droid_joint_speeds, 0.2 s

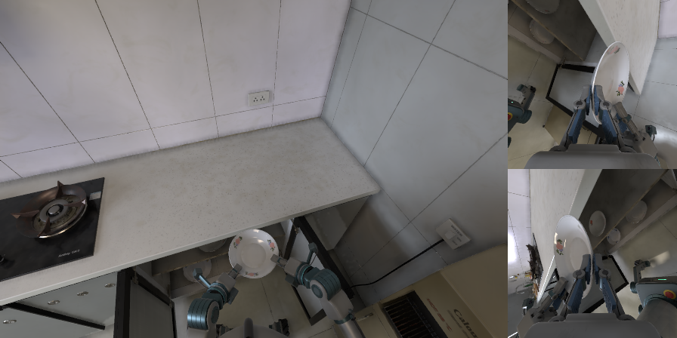R joints -17 21 -14 134 31 -60 56, 359 -109 433, 58 53 -62, -26 -60 -75, 5. L joints -30 -10 -19 137 1 -62 54, 331 37 437, 68 -38 -63, 45 -47 76, 5. Torso joints 408. Base. Camera 70 -8 1279, 66 -4 -75, -7 -100 0

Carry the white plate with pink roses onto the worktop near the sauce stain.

[0.67, -0.29, -0.19, -0.01, -0.20, -0.64, 0.31, 1.00, 0.61, -0.03, 0.30, 0.17, 0.23, -0.75, 0.04, 1.00, 0.000, 0.000, 0.000, 0.00]
